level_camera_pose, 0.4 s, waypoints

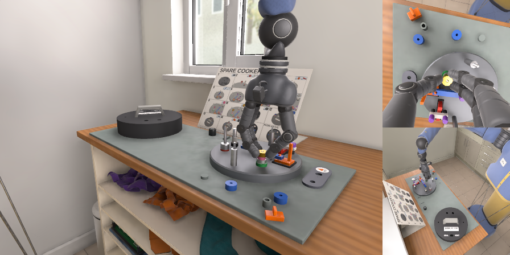R 171 204 529, -3 100 2, -77 -4 63, 12, tips 0 -19 176, 15 13 177, -15 19 179. Base. Camera 278, 0 27 96, 100 1 0
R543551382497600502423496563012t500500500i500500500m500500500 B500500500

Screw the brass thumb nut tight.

R543551383498600502416497554019t500496501i500504500m500505500
